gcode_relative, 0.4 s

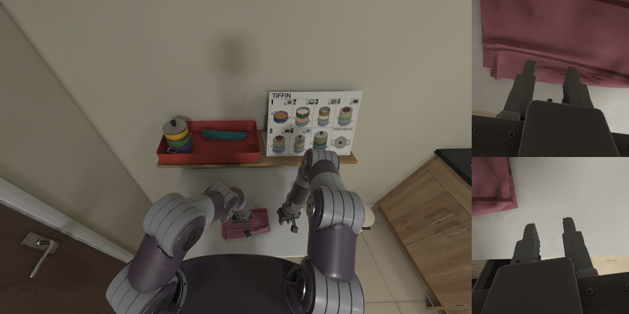R 379 -251 111, 0 0 -100, 17 -98 0, 29. L 385 -28 89, 12 2 -99, 9 -100 -1, 34. Base. Head 0 48. Camera 22 -2 1005, 67 0 -74, 0 -100 0

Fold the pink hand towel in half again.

T2 G91 G1 X13.2 Y-21.7 Z-25.6 A0.4 B-2.6 C1.2 S34.0
